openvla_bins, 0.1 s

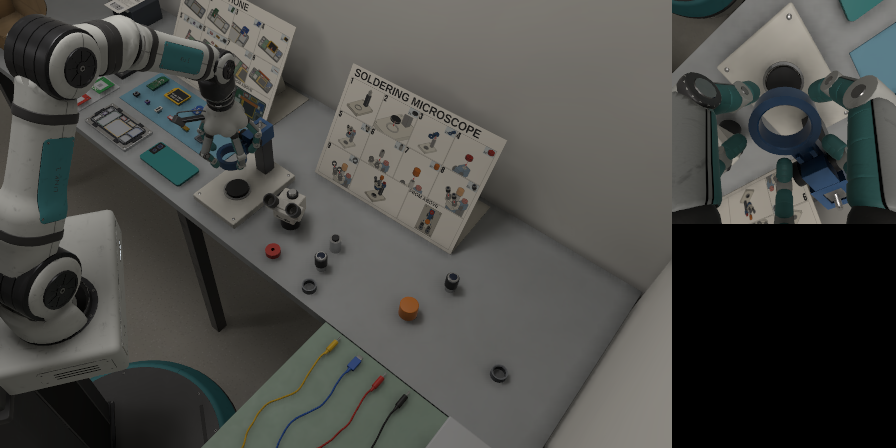R -248 -171 1417, 0 60 80, 65 -60 46, 79, tips 0 -47 146, 46 -15 147, 28 39 146, -28 39 147, -45 -15 147. Base. Camera 1930, 2 -62 -79

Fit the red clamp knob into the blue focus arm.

128 123 119 128 127 127 129 128 128 128 128 128 128 128 128 128 128 128 128 128 128 128 128 128 128
